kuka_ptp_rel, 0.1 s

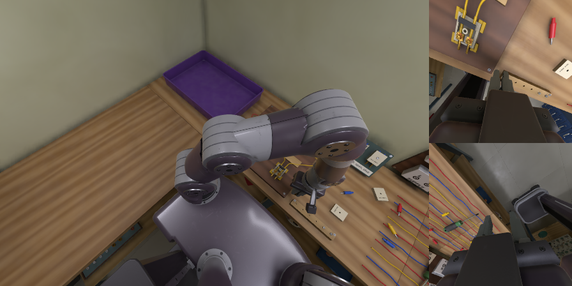R joints 70 19 10 111 0 40 46, 187 -530 172, 0 0 -100, -90 43 0, 40. L joints -43 27 29 101 0 23 59, 329 -63 53, 1 -1 -100, 28 -96 1, 8. Torso joints 699. Base. Camera -13 44 742, 34 34 -88, 71 -70 0

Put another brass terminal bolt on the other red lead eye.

L: PTP_REL {A1 3.68, A2 -1.40, A3 0.92, A4 2.09, A5 0.65, A6 -1.29, A7 3.85}
L: GRIP(5.1)
